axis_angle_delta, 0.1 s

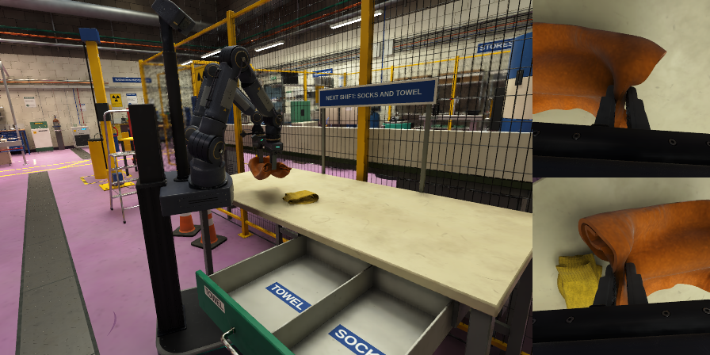R 380 -58 977, 0 10 -99, 0 99 10, 11. L 380 133 976, 0 -11 -99, 0 99 -11, 12. Base. Camera -73 -1294 1249, 31 92 -24, 94 -33 -5

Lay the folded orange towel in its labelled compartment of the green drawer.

right position: 0.0 0.0 0.0; rotation: -0.04 0.10 -0.99 0.5; gripper: 0.6
left position: 0.0 0.0 0.0; rotation: 0.08 -0.09 -0.99 0.3; gripper: 0.6
base: 1.5 -1.8 -6.5
